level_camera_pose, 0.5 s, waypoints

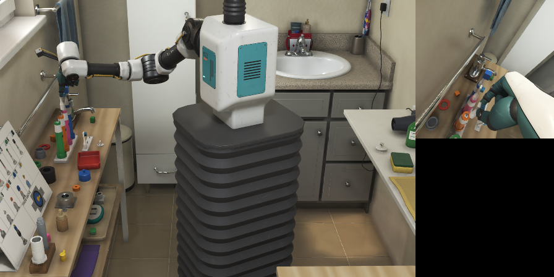R -549 777 1957, -26 97 0, -2 0 100, 0, tips 15 37 124, 16 57 125, 6 45 63, -10 43 56, -22 42 51. Base. Camera 1040, 0 44 90, 100 0 0
R363694739474597500498500600000t500500500i500500500m500500500r500500500l500500500 B500500500

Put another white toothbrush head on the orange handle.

R361695740477597501502500600000t502513496i502487495
